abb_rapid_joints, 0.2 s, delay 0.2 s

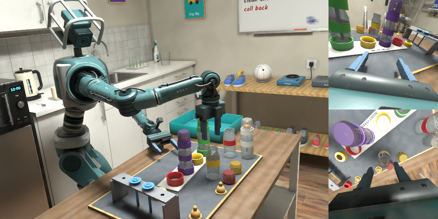R joints 71 67 -56 63 75 -102 60, 469 -569 991, -2 0 -100, 93 37 -2, 58. L joints 45 -12 -91 65 -28 -3 -105, 359 -340 855, 19 -96 -19, -98 -20 2, 80. Torso joints 402. Base. Camera 50 -1553 1421, 23 93 -29, 96 -26 -8
T_ROB_R: MoveAbsJ [71.3,67.0,-55.7,62.6,75.2,-102.5,60.4], vmax, fine, tool0;
T_ROB_R: g_MoveTo 57.6;
T_ROB_L: MoveAbsJ [44.7,-11.5,-91.4,65.0,-27.7,-2.6,-104.8], vmax, fine, tool0;
T_ROB_L: g_MoveTo 80.1;
Set_torso [402.0];
Set_base [0.0,0.0,0.0];

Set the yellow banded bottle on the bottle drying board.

T_ROB_R: MoveAbsJ [70.2,66.5,-55.9,61.1,75.1,-100.7,59.5], vmax, fine, tool0;
T_ROB_L: MoveAbsJ [44.7,-11.5,-91.4,64.9,-27.7,-2.5,-104.8], vmax, fine, tool0;
Set_base [-0.1,0.2,0.0];
